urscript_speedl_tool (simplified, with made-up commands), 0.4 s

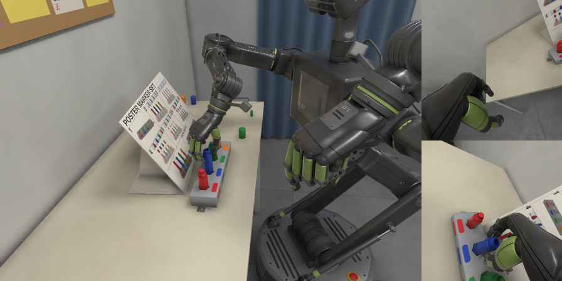R -51 492 697, 0 100 1, -83 1 -56, 32, tips 14 24 124, 23 71 125, 6 70 125, -10 41 65, -21 39 59. L 139 298 333, 0 100 0, 99 0 12, 27, tips 15 -17 125, 15 -75 125, 6 -44 74, -10 -41 66, -21 -39 59. Base. Camera 599, -4 53 85, 100 8 0

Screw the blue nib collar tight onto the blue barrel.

right: speedl(in_tool([-0.002, 0.000, -0.002, -0.01, 0.00, -1.62]), a=5)
right: rq_move(171)
right: set_thumb([0.000, 0.000, 0.000])
right: set_index([0.000, 0.000, 0.000])
right: set_middle([0.000, 0.000, 0.000])
right: set_ring([0.000, 0.000, 0.003])
right: set_little([0.000, 0.000, 0.000])
left: speedl(in_tool([0.000, 0.000, 0.000, 0.00, 0.00, 0.00]), a=5)
left: rq_move(183)
left: set_thumb([0.000, 0.000, 0.000])
left: set_index([0.000, 0.000, 0.000])
left: set_middle([0.000, 0.000, 0.000])
left: set_ring([0.000, 0.000, 0.000])
left: set_little([0.000, 0.000, 0.000])
set_base([0.000, 0.000, 0.000])
